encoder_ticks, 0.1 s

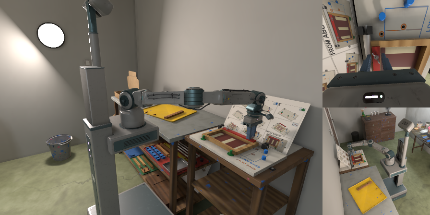R joints 68 82 77 53 -76 85 75, 561 -471 66, 0 -1 -100, -100 3 0, 30. Torso joints 514. Base. Camera -377 -947 522, 54 79 -29, 82 -57 -1
2821,2977,2927,2651,1185,3012,2902,30,514,0,0,2048

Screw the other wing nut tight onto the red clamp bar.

2827,2960,2953,2653,1182,3042,2902,30,514,0,0,2048
